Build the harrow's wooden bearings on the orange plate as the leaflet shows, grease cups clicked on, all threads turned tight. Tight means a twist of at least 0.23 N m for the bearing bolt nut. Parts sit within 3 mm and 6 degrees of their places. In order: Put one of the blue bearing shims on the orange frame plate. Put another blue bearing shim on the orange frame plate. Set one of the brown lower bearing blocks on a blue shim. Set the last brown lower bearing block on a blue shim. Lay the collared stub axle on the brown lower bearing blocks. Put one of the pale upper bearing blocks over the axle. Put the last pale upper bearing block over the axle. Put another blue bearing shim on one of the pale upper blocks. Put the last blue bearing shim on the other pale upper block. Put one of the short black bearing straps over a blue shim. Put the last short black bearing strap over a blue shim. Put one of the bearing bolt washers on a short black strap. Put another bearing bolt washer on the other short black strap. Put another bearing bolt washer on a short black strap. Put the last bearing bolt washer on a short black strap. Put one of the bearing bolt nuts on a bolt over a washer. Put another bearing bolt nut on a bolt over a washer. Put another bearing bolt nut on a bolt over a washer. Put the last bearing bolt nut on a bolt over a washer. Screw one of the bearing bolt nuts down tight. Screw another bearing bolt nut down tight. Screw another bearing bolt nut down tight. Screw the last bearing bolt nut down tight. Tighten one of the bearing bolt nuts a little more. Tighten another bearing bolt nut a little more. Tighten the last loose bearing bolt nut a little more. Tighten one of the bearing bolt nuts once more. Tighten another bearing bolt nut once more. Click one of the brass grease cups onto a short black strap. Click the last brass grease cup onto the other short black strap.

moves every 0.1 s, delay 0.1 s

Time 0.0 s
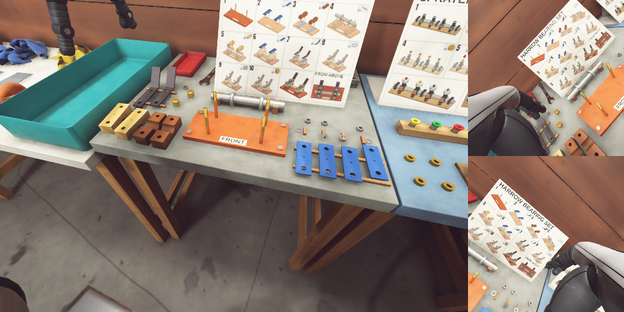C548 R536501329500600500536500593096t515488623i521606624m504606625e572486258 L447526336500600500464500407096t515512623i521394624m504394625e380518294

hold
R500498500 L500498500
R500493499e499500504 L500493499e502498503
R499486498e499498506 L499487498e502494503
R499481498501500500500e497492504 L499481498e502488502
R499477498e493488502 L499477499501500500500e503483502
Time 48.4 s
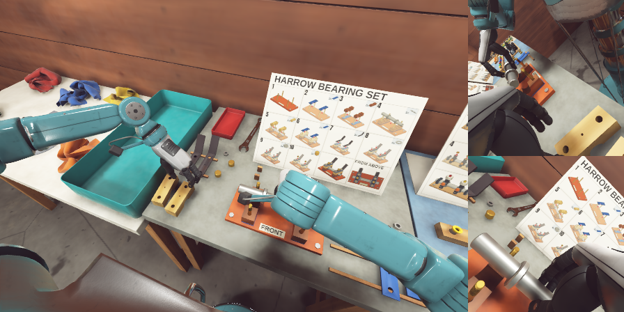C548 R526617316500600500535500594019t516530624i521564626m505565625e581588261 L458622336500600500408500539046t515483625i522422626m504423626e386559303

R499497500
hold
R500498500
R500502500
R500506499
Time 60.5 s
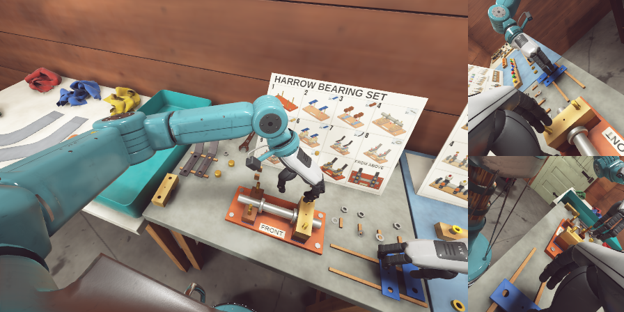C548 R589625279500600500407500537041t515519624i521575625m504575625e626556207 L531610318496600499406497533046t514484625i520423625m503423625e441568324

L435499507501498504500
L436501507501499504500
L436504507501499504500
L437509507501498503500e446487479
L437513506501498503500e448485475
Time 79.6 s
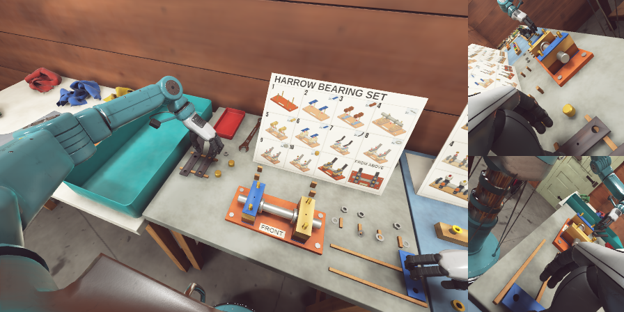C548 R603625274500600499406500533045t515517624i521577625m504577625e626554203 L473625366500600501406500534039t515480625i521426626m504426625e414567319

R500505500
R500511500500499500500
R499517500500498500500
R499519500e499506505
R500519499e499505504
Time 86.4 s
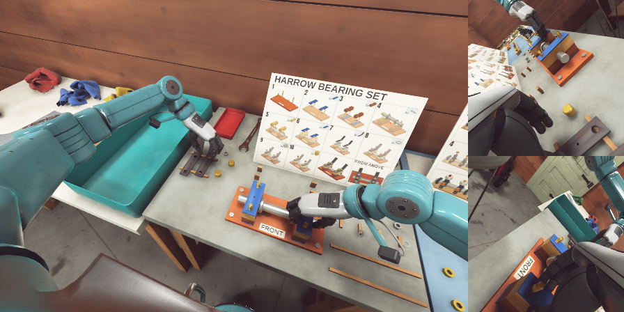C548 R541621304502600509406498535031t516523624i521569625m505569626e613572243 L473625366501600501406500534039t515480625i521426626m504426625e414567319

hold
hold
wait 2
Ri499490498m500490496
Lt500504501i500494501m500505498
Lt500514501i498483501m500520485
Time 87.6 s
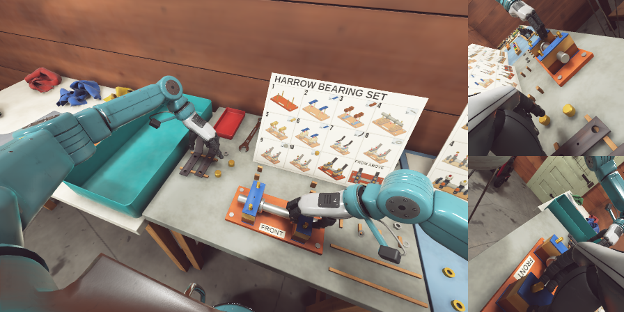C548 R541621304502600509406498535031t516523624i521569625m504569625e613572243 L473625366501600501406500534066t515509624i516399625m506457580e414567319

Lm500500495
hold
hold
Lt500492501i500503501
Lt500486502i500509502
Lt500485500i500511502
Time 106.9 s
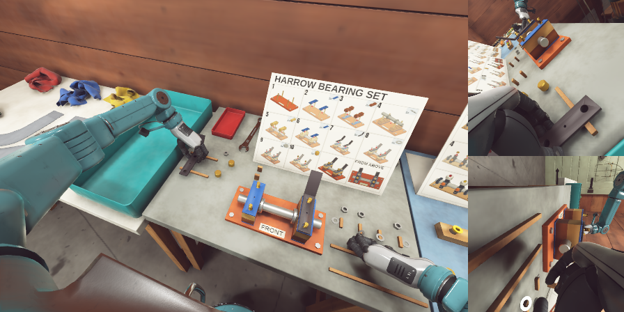C548 R581633296522566572405497532012t517528606i518566607m506544574e623565200 L460637370500600500407500536024t515473624i520434625m504433625e416571318

Li500521492m501511496
hold
hold
L500496500
L500493500
L500489500
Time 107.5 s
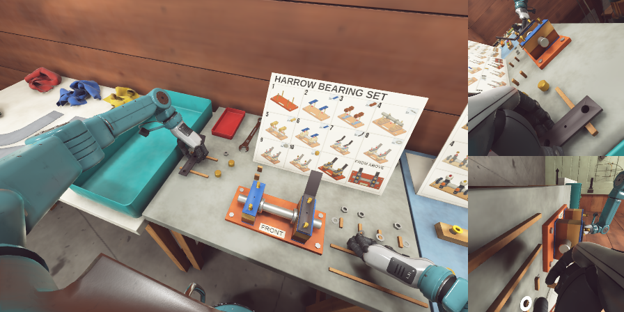C548 R581633296522566572405497532012t517528606i518566607m506544574e623565200 L460637370500600500407500536024t515473624i522434625m505433625e416571318

L500488500
L500491500
L500496500
hold
hold
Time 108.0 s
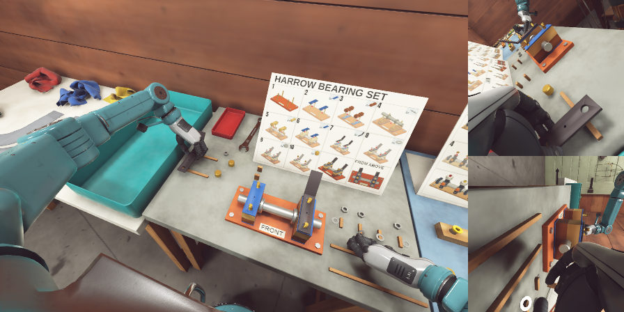C548 R581633296522566572405497532012t517528606i518566607m506544574e623565200 L460633370500600500407500536024t515473624i522434625m505433625e414569318

L501488499e494492501
L504477497
L515473488
R500500500 L526477478500500499500
L532481473
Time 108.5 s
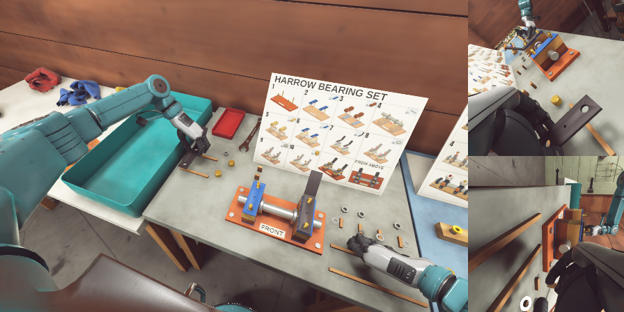C548 R581633296522566572405497532012t517528606i518566607m506544574e623565200 L464624367500600501407499536024t515473624i522434625m505433625e411566318

L534484472
L535486472
L536486472500500499500
L536486471t504470488i498520493e503498502
L536487471500499499500
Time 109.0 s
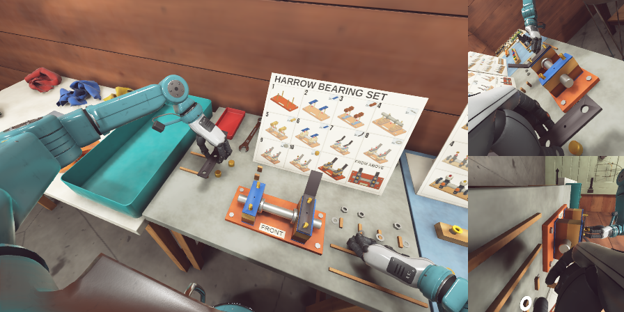C548 R581633296522566572405497532012t517528606i518566607m506544574e623565200 L480617354500600501407500536024t515473624i522434625m505433625e408567316

L535488471
L535490471500500499500
L536490471
L536492471500500499500
L533496474
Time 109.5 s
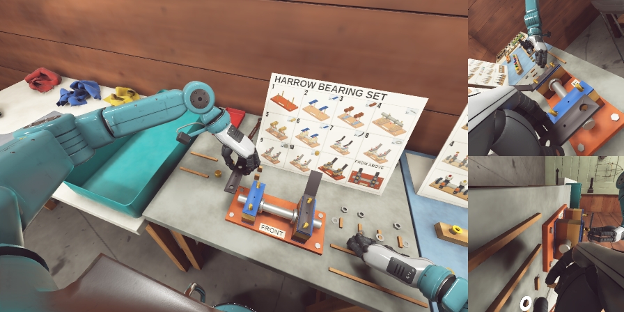C548 R581633296522566572405497532012t517528606i518566607m506544574e623566200 L500611338501600501406501535024t516472624i521434625m504433625e414567319

L527500477500500499500
L519505485
L510508491
L504506496e501500501
hold
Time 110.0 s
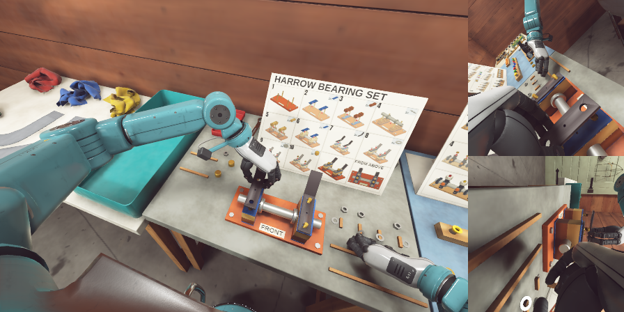C548 R581633296522566572405497532012t517528606i518566607m506544574e623565200 L512613328502600501406501535024t516472624i521434625m504433625e421571320

hold
hold
L499501501
L499503501500501499500
L499505501
L499505501500501499500
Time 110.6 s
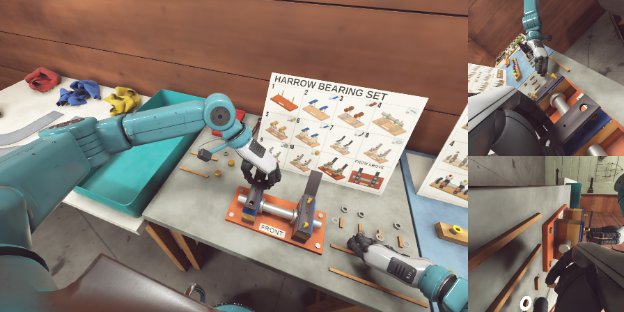C548 R581632296522566572405497532012t517528606i518566607m506544574e623565200 L512613328503600501406502535024t516472624i521434625m504433625e421570320

L499504500
L500504500
L500505500
L500505500
L500505500
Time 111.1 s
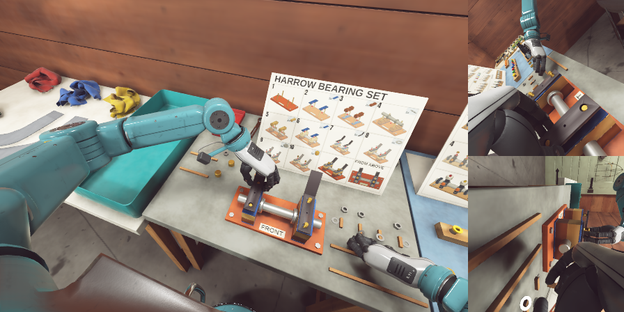C548 R581632296522566572405497532012t517528606i518566607m506544574e623565200 L512616328504600501407503536024t516472624i521434625m504433625e421571319

L500505500
L500505500
L500504500
L500505500
L500499500
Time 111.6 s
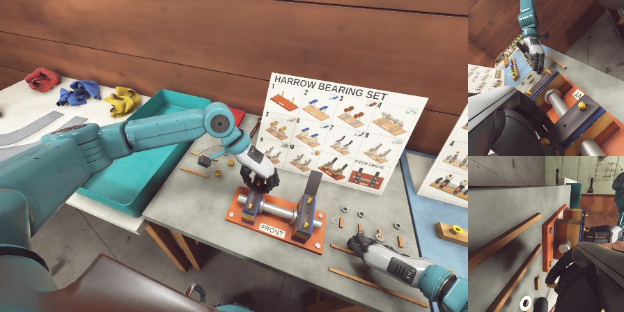C548 R581632296522566572405497532012t517528606i518566607m506544574e623565200 L512618328504600501407503536024t516473624i521434625m504434624e421572319

hold
Lt502470488m500510497
hold
hold
L500500500
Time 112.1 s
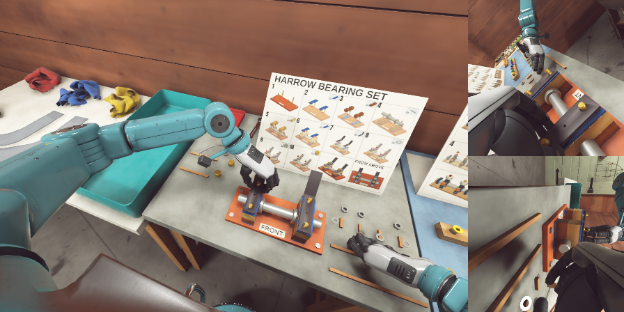C548 R581632296522566572405497532012t517528606i518566607m506544574e623565200 L512618328504600501407503536024t516473624i521434625m504434625e421572319

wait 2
L500501499
L500503499
L500506500
L500507500
L500499500500500500500
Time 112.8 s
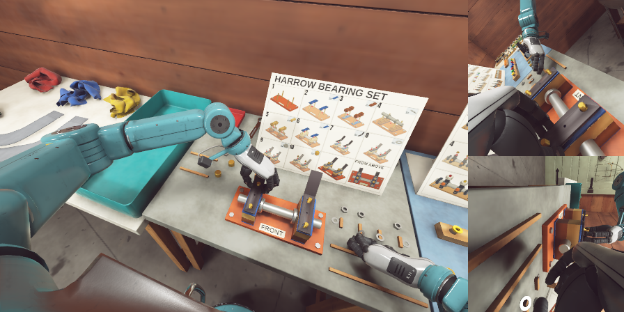C548 R581632296522566572405497532012t517528606i518566607m506544574e623565200 L512619328504600502407503536024t516473624i521434625m504434624e421573319

L499499500
L500500500
hold
hold
hold
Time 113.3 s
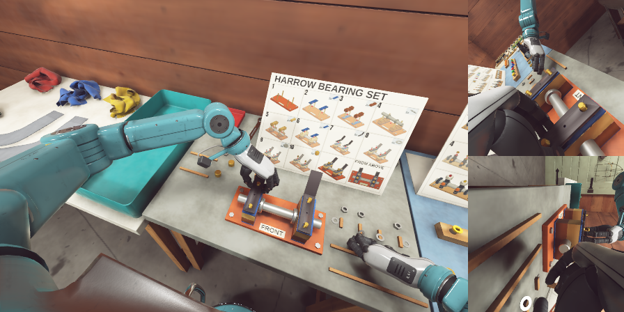C548 R581632296522566572405497532012t517528606i518566607m506544574e623565200 L512618328505600502407504536024t516473624i521434625m504434625e421573319

Lt501475492i500517495m500508498
Lt500490497i500506498m500503499
L500499500t500501500i500499500m500499500
L500497500500500501500t500501500
L501488504499500503500t500501500i500498500m500498500
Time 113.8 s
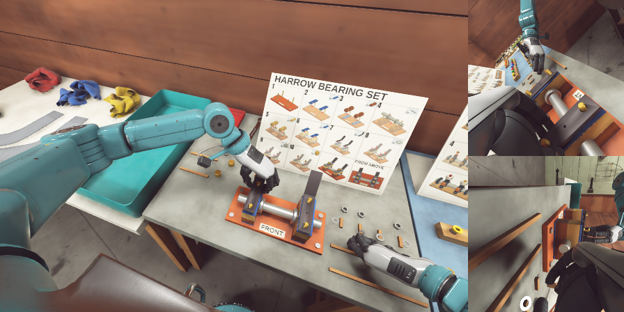C548 R581632296522566572405497532012t517528606i518566607m506544574e623565200 L512618328504600502407504536026t515474624i521433625m504433625e421573319

L503479507499499504500t500502500i500498500m500498500
L503484506499499503500t500505500i500495500m500495500
Lt500506500i500494500m500494500
hold
hold
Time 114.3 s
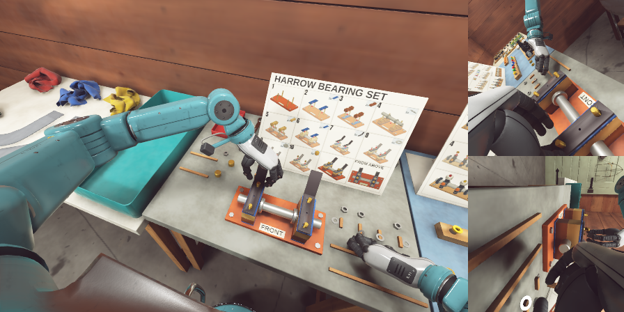C548 R581632296522566572405497532012t517528606i518566607m506544574e623565200 L513612330500600500406500535033t515478624i521429625m504429625e423569321

Lt500496500i500503500m500503500
Lt500490500i500509500m500509500
Lt500496500i500502500m500501500
Lt501487498i500508499m500504499
Lt500499500i500503500m500504500
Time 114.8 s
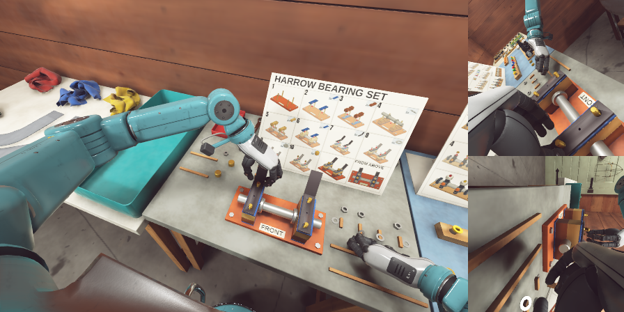C548 R581632296522566572405497532012t517528606i518566607m506544574e623565200 L513612330500600500406500535027t515474624i521432625m504432625e424569321

Lt500498500i500504500m500505500
Lt499500501i500502500m500504500
Lt500493499i500505499
Lt502481494i500513496m500505498
Lt500499500i501500500m500501500
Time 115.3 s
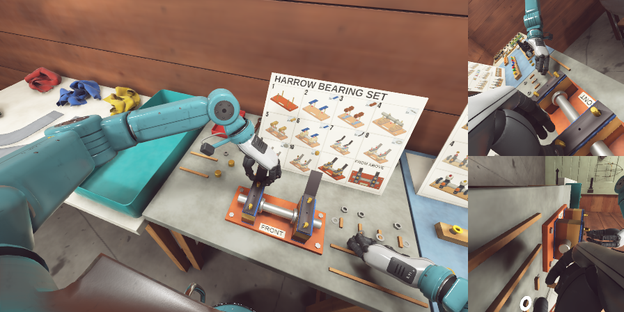C548 R581632296522566572405497532012t517528606i518566607m506544574e623565200 L513612330500600500406500535018t515469624i521437625m504436625e424569321

Lt500494498i500504499m500504499
Lt499511503i500493502m500498501
hold
hold
L500501500i500498501
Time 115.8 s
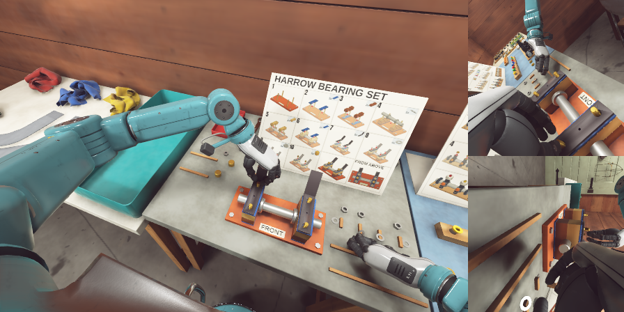C548 R581632296522566572405497532012t517528606i518566607m506544574e623565200 L513612330500600500406500535013t516467623i521439625m504438625e424569321

L500504500
L500506500
L500506500
L500506500
L500506500
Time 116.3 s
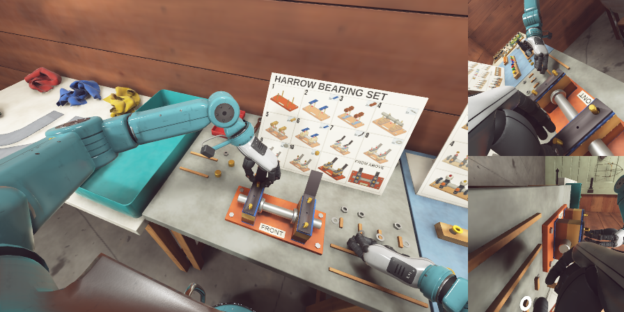C548 R581632296522566572405497532012t517528606i518566607m506544574e623565200 L513614330500600500406500535018t515470624i521437626m504437625e424570321

L500506500
L500506500
L500504500
hold
L500501500m500500501
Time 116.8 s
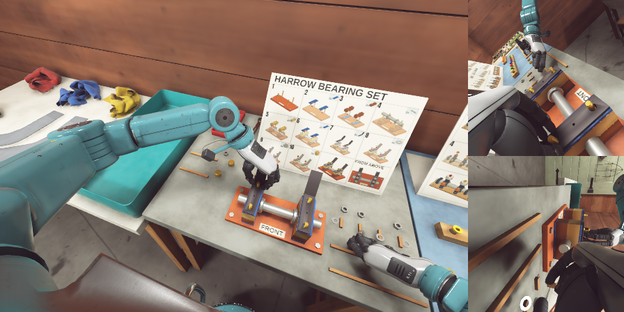C548 R581632296522566572405497532012t517528606i518566607m506544574e623565200 L513617330500600500406500535018t515470624i521437626m504437625e424571320

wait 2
R499500501499497500500 L499495500m500499501
R501500501499494500500 L499489501
R502499501499493500500 L500484502
R503500500498494500500 L499484501
R502499500498493501500 L497485505500498501500
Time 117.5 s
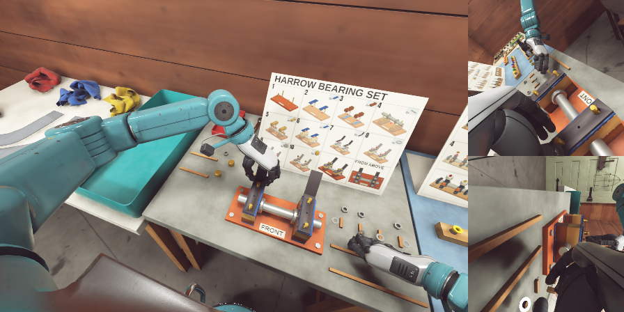C548 R581632297516567572403498524012t517528606i518566607m506544574e625560205 L513612330500600500406500535018t515470624i521437626m504437626e424570321

R503500500498492501500 L495486510500496500500
R504500501498492500500 L494487514500496500500
R504500501497492499500 L493488514500496500500
R503500500497492499500 L493488514500495500500
R504500500497490500500 L491489517500494500500
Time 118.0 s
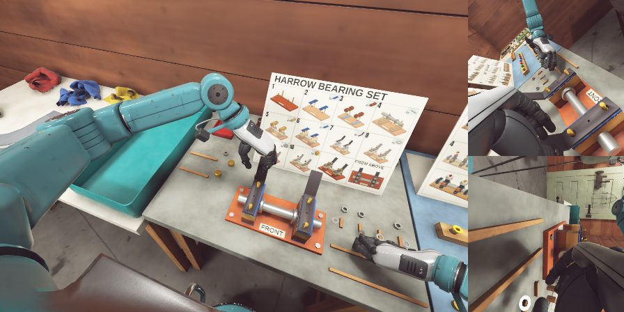C548 R583632297506570572401498510012t517528606i518566608m506544574e628547217 L510605336500600500404500529018t515470624i521437626m504437626e422566322

R506499502496485500500e497482528 L485494530500490500500
R507499503495480500500e496486526 L479501543500487500500
R507500502494479500500e495493524 L477513547500485500500
R506500501495482500500e495497521 L478523545500485500500
R504500502496487500500e495498518 L479528543500486500500
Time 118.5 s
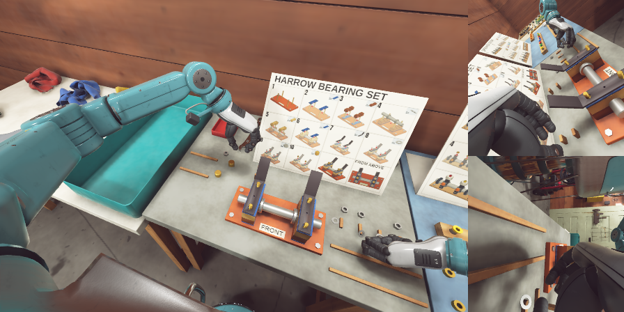C548 R585632297485575565402498479012t517528606i518566608m506544574e626540229 L500606355500600500400500508018t515470624i521437626m504437626e418564322

R503500502497491500500e496499513 L479529542500486500500
L481527539501487500500
L484523533501489500500
R500500499500500500500 L488516524501492500500
L492511516501495501500
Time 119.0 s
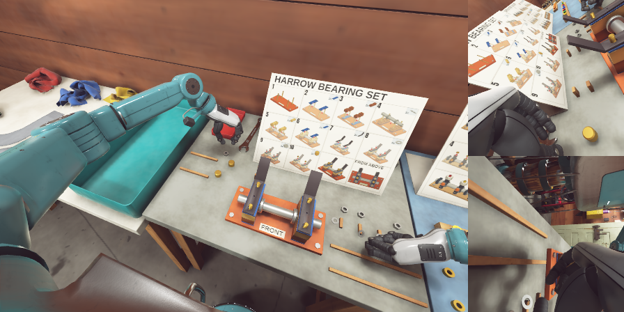C548 R586632298478577560405497469012t517528606i518566608m506544574e625540235 L491619374500600499401500487018t515470624i521437626m504437626e420568321

R500500500 L496506509501497501500
hold
hold
R499501501
R498505504
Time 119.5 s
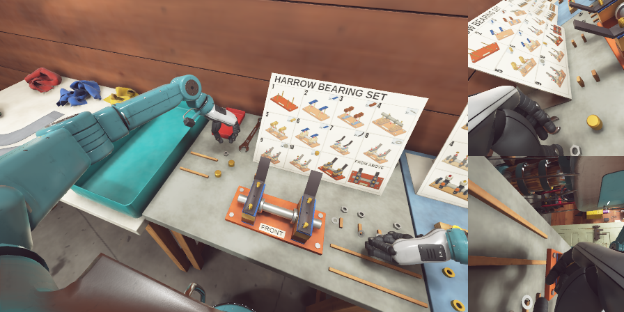C548 R586632298478577560405497469012t517528606i518566608m506544574e625540235 L489622378499600500402499482018t515470624i521437626m504437626e421568321

R497510509500499500500e498514505
R495515513e496520509
R495518515e494521511
R496515512e495516508
R497510507e497511504
